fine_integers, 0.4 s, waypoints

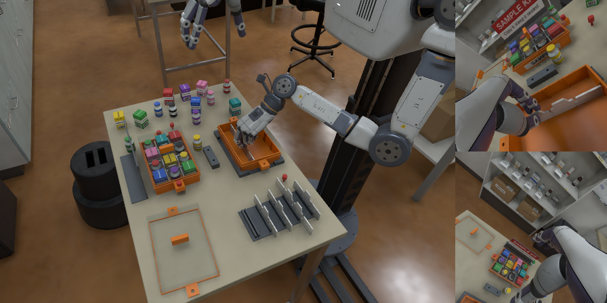R 521 11 461, 0 0 -100, 100 0 0, 96, tips 15 -12 123, 21 106 124, 4 106 125, -13 107 122, -28 104 102. L 407 -37 60, 7 -2 -100, -100 -5 -7, 6, tips 14 -36 125, 23 -54 127, 6 -58 125, -10 -43 56, -22 -42 51. Base. Camera 769 579 761, -30 -62 -72, -90 43 0
52054,1120,46108,-22209,-22217,5,9600,1494,-1202,12307,2111,10563,12425,394,10632,12533,-1255,10667,12163,-2814,10435,10223,40668,-3704,5972,-22475,21400,-951,557,1442,-3560,12475,2315,-5446,12687,632,-5788,12513,-1034,-4294,5583,-2205,-4199,5106,0,0,0

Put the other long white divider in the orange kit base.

52041,1128,46134,-22214,-22223,3,9600,1492,-1200,12307,2112,10562,12425,393,10631,12533,-1256,10666,12164,-2814,10435,10224,40241,1759,9034,-22398,21340,-777,2039,1468,-2923,12431,2363,-6400,12519,624,-6452,12529,-1025,-4074,6531,-2122,-3961,5798,-5,-32,0
